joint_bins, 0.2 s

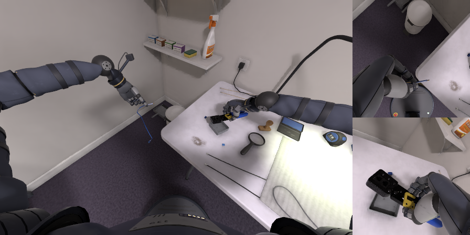R joints 95 62 -111 107 64 -41 38, 560 -266 842, 1 0 -100, 94 33 1, 34, tips 16 26 123, 22 74 125, 5 75 125, -12 80 121, -28 72 109. L joints 100 51 -105 90 -65 66 -105, 541 171 931, -42 -69 -59, -64 -24 73, 0, tips 16 -41 124, 17 -54 126, 6 -45 62, -10 -43 56, -22 -42 51. Torso joints 618. Base. Head 2 50. Camera 128 3 1326, 65 3 -76, 4 -100 0

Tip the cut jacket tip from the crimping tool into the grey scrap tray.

128 128 128 128 128 128 128 50 128 128 128 128 128 128 128 128 128 128 128 128 128 128 128 128 128 128 128 128 128 128 0 128 128 128 128 128 128 128 128 128 128 128 128 128 128 128 128 128 128 128 128 128
